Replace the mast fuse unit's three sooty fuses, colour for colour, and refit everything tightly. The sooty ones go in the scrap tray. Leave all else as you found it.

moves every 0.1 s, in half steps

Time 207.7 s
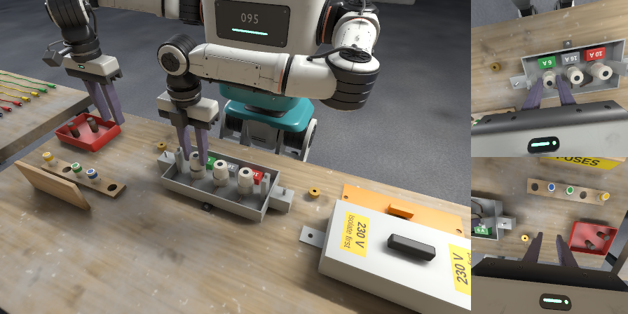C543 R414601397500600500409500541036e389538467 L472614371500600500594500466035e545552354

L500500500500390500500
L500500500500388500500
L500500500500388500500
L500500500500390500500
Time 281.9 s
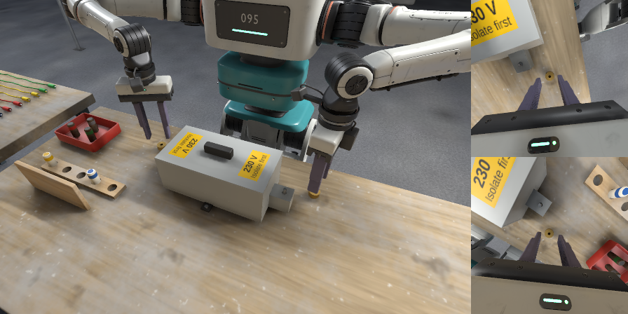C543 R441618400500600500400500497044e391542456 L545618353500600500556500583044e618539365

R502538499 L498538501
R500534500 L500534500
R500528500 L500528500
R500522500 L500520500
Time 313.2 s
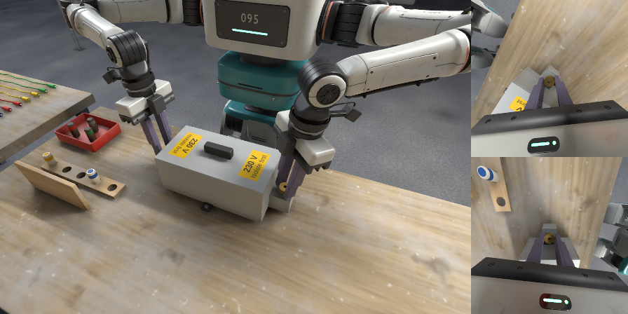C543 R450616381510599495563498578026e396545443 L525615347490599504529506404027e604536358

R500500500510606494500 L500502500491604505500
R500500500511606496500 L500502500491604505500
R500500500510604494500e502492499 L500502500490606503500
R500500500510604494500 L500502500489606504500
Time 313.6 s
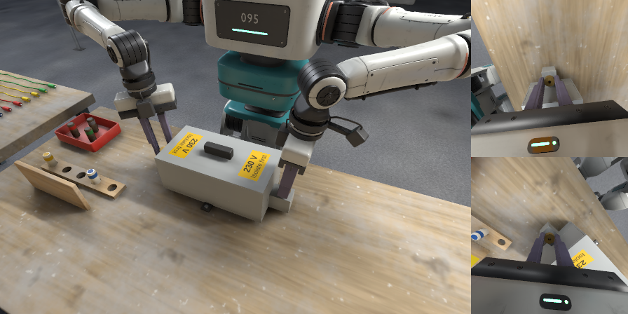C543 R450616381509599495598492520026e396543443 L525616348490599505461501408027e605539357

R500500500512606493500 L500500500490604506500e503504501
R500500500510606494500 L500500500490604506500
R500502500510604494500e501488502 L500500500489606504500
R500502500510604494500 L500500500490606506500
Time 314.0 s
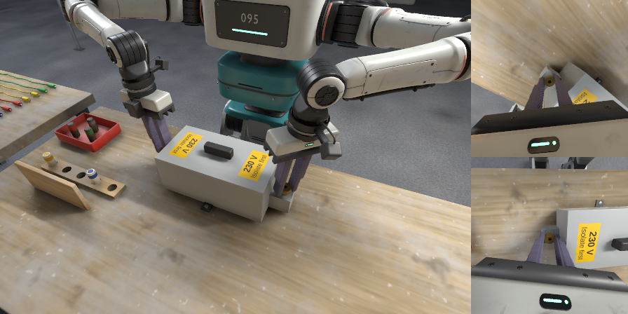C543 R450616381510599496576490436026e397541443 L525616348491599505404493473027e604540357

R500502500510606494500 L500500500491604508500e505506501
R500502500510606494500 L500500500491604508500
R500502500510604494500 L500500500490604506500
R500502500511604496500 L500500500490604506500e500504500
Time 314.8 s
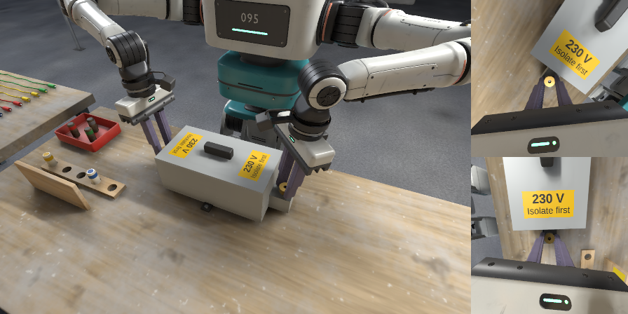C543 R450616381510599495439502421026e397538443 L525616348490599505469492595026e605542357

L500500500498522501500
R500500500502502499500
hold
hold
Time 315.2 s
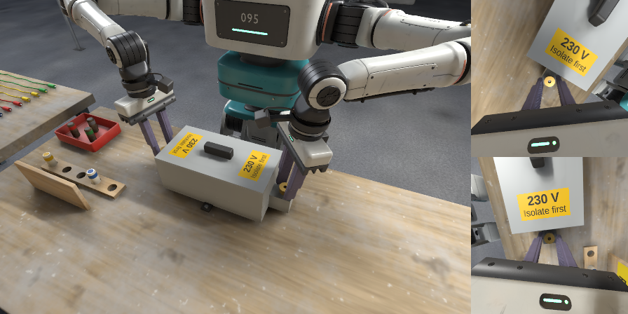C543 R450616381510599495436503423034e397538443 L525616348490599505473493596034e605542357

hold
hold
R498484501 L502486499
R497472502500494500500 L502472499500494500500
R497478502495456503500e500490504 L502478499502466499500
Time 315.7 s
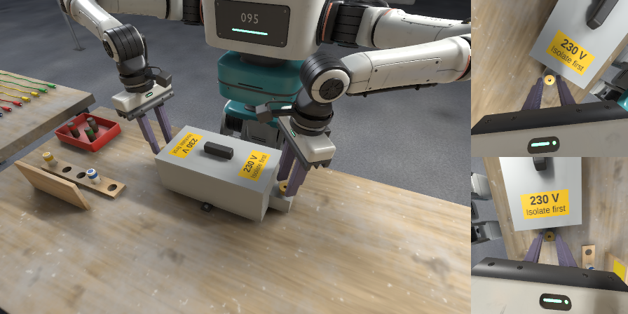C543 R449612382510599495441502419034e397537444 L525612347490599505468492595034e605541357

R500492500491416505500e498500504 L502492499505436497500
R500500500491396505500e497508502 L500500500509424495500
R500502500491394505500 L500500500509422495500
R500500500489394504500 L500500500507420496500
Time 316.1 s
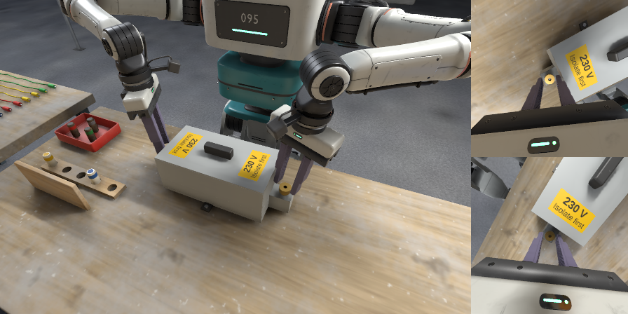C543 R449612382510599496503496400034e397538444 L525612347491599505427490568034e605540357

R500500500489392504500 L500500500508420498500e501494502
R500500500490392506500 L500500500508422498500
R500500500489394504500 L500500500507422496500
R500500500489394504500 L500502500507420496500
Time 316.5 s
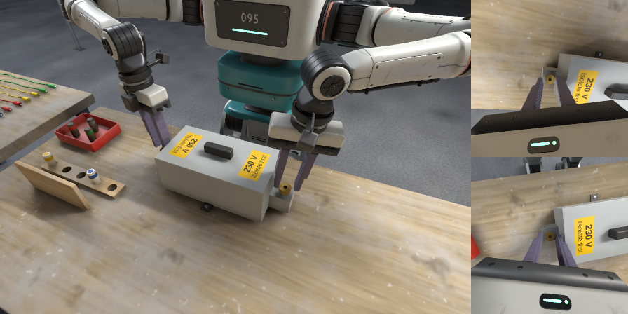C543 R449612382510599496581489442034e396541444 L525612347490599504401490507034e605539357

R500500500489394504500e500504500 L500500500508420498500e499490503
R500500500490392506500 L500500500508422498500
R500500500490392506500 L500500500507422496500
R500500500489394504500 L500500500509420495500
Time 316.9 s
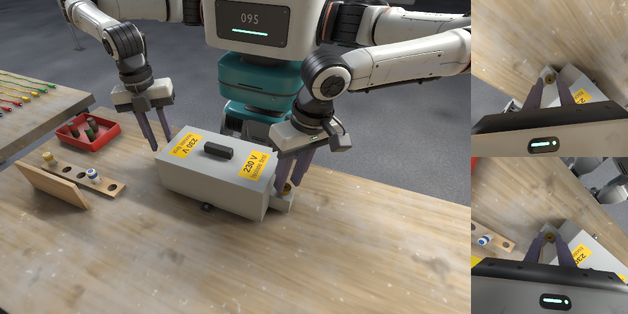C543 R449612382510599496598491520034e396542444 L525612347490599504414494449034e605538358

R499500498489394504500 L500500500510420497500
R500502500490394506500e500504500 L500500500508422498500e501490502
R500500500490394506500 L500500500507422496500
R500500500489392504500 L498498501507422496500
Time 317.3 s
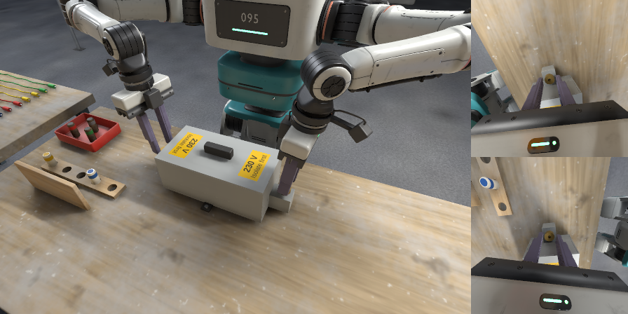C543 R449612382510599495554499584034e396544444 L525612347490599505458500409034e605536358

R500500500489392504500 L500500500507420496500
R500500500490394506500 L500500500508420498500
R500502500491402505500e501502497 L500504500508426498500e499492503
R503516501495438503500 L498516501505454497500
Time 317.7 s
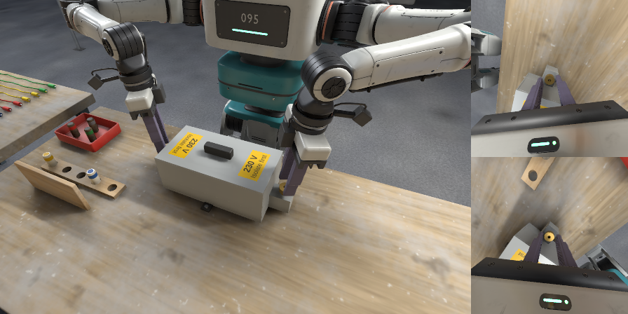C543 R449612382510599496483506598034e396546444 L525613347490599505512506401034e605535358

R503526498498478501500 L496526500
R503520498 L498520501
R502508499
hold
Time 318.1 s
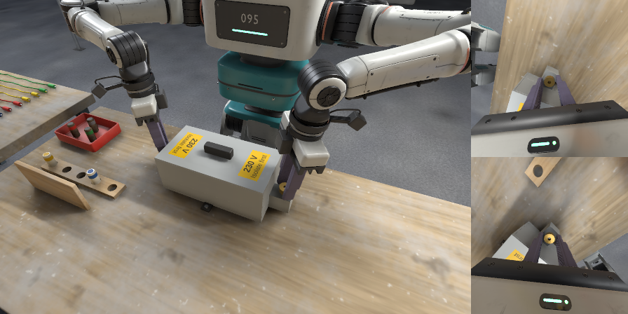C543 R450616381510599496479506597034e396547443 L525616348490599505515506401034e604536357

R498500501500500500466 L500500500498500501466
hold
L500500500500500500500
hold
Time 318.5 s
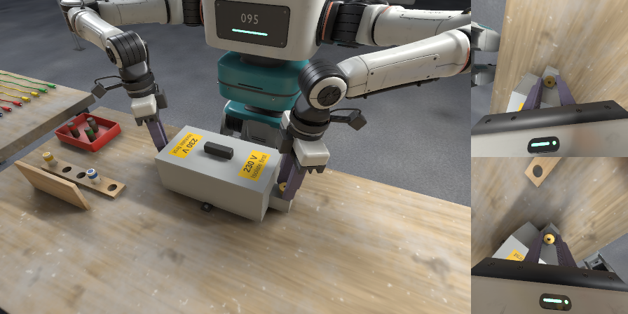C543 R450616381510599496479507597027e396547443 L525616348490599504515506401029e604536358

hold
hold
hold
hold
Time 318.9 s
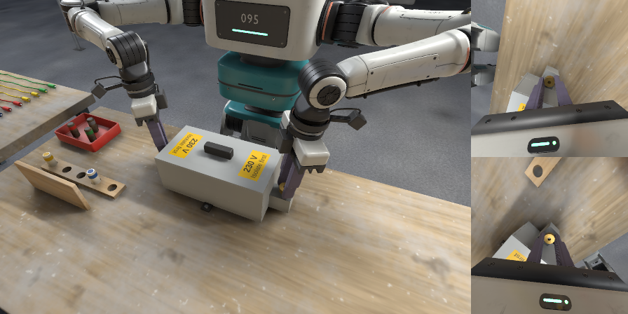C543 R450616381510599496479506598026e396547443 L525616348490599504515505401026e604536358

R500500500499506498500
R500500500500510500500 L500500500501500497500
R498500501504508511500 L500500500496500489500
R498500501508508518500 L500500500492508482500
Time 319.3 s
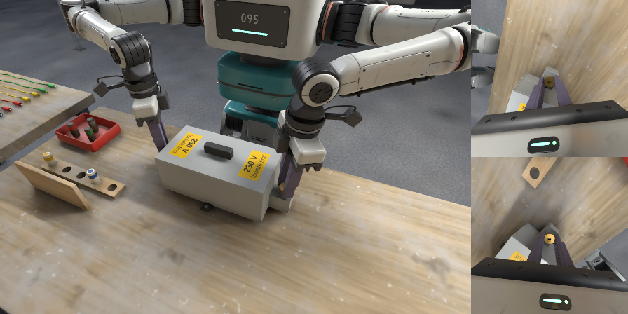C543 R450616381504600498484503599025e397546441 L525616347496600501515502401025e602535357

R498500501508536514500 L500500500495542487500
R498500501503566505500 L500500500497580495500
R500500500501580502500 L500500500499598498500e496504498
R500500500501584502500 L500500500500602500500
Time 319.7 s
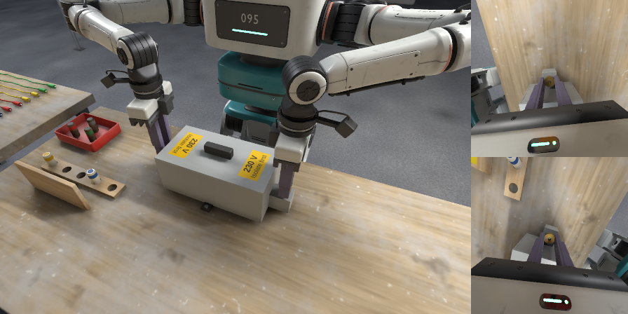C543 R449616381500600500532500595025e399545438 L525616347500600500458500409025e598535355

R500500500500584500500 L500500500500604500500
R500500500500578500500e501490502 L500500500500598500500e499504498
R500500500500552500500 L498500501500564500500
hold
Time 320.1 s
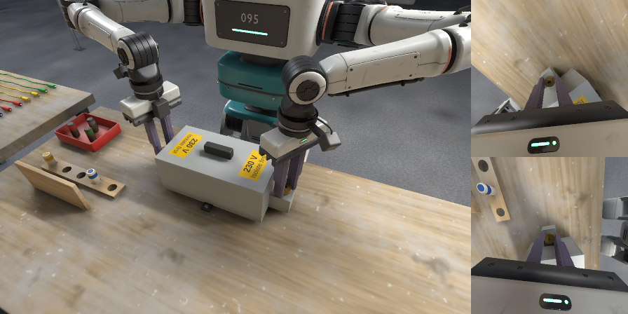C543 R449616381500600500569500573026e400543437 L525616347500600500417500445027e598536355

hold
L500500500500504500500
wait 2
R500500500500504500510 L500500500500502500510
R500500500500504500508 L500500500500502500507
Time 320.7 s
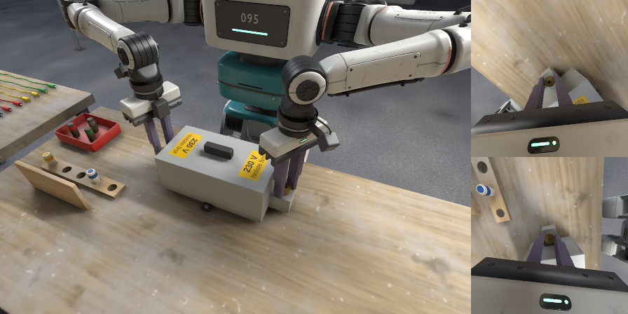C543 R449616381500600500569500572026e400543437 L525616347500600500416500445027e598536355

hold
hold
hold
hold
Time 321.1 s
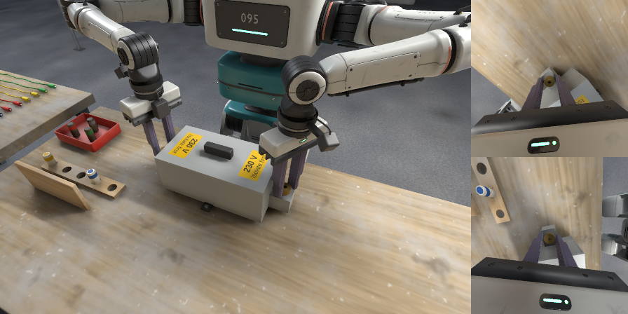C543 R449616381500600500570500571034e400543437 L525616347500600500416500446034e598536355

hold
hold
R497484502 L502484499
R494464506 L508464498
R486444520 L523444500
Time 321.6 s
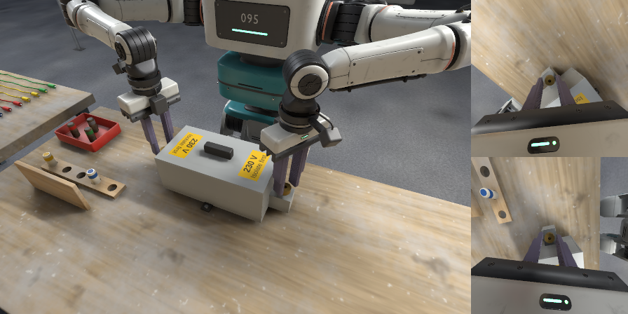C543 R449614382500600500570500571034e399542438 L525613347500600500416500446034e599535356

R476432535500500500540 L542434506500500500540
R466424549500500500540 L561426509500500500540
R460424560502500499540 L570424510502500499540
R460436560502500499540 L572434509502500499540e560494540
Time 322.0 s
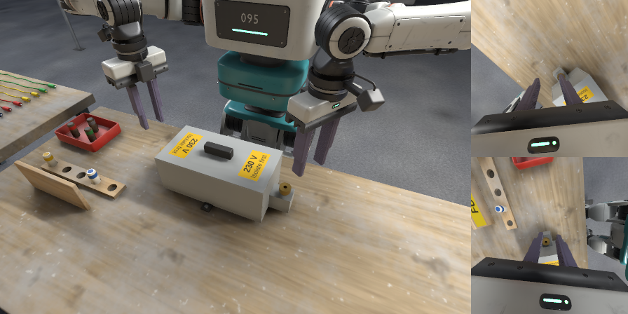C543 R442596392500600499570500571040e394536450 L537596349499600500416499446061e612532363

R463450556503500501540 L567448508
R471466542 L550464506
R480478525 L533478504
R491490512 L516492500
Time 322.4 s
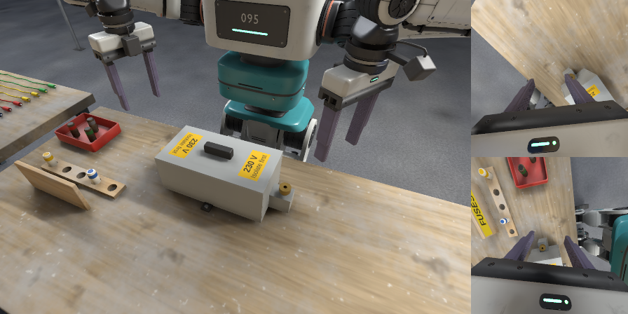C543 R436588401500600500570500571080e391534460 L548588350499600500416499446080e621533369

R498496504500500500500 L504498500
hold
hold
hold
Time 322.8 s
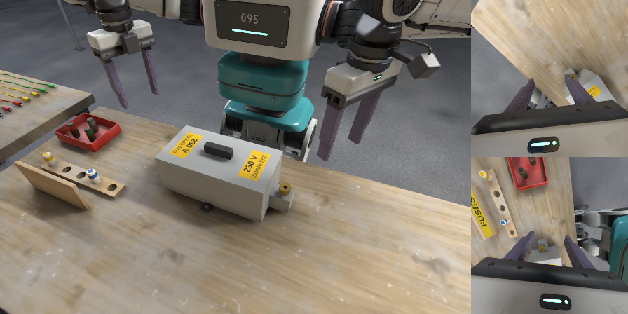C543 R435587402500600500570500571080e391534461 L549587350500600500416500446080e621533369

hold
hold
hold
hold
